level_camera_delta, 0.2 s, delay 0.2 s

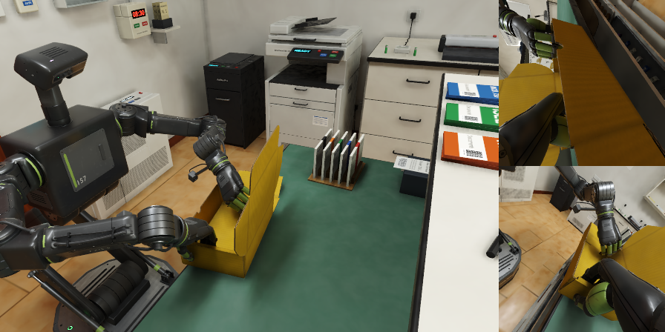R -166 618 616, 2 100 6, 38 -6 92, 7, tips 16 37 123, 21 57 125, 4 60 125, -13 59 122, -28 60 110. L -23 628 799, 72 69 -3, 5 -1 100, 0, tips 16 -42 122, 21 -56 125, 4 -55 125, -13 -54 122, -27 -55 109. Base. Camera 1460, -2 52 85, 100 5 0

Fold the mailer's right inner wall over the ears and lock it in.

R500499499512501495493t502525489i499487495m501495497r501494498l501497500 L500500500500500500500t502490496i500508497m500501500r500501500l500500500 B500500500
